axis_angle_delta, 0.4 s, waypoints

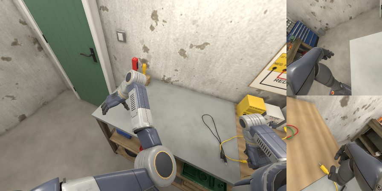R 236 -549 59, 2 -15 -99, -98 -18 1, 10, tips 18 29 107, 17 65 108, 7 43 74, -10 40 66, -22 39 60. L 499 116 195, 0 -1 -100, -3 -100 1, 96, tips 15 12 123, 21 -106 124, 4 -106 125, -13 -107 122, -28 -104 102. Base. Camera 115 -3 687, 70 -5 -72, -6 -100 0

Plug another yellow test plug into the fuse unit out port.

right position: -0.1 -0.2 -0.1; rotation: 0.96 -0.26 -0.02 0.2; gripper: 1.0; thumb: 0.0 0.0 0.0; index: 0.0 0.0 0.0; middle: 0.0 0.1 -0.1; ring: 0.0 0.0 0.0; little: 0.0 0.0 0.0
left position: -0.1 -0.2 0.1; rotation: 0.99 -0.12 0.00 0.1
base: 0.5 1.9 0.0
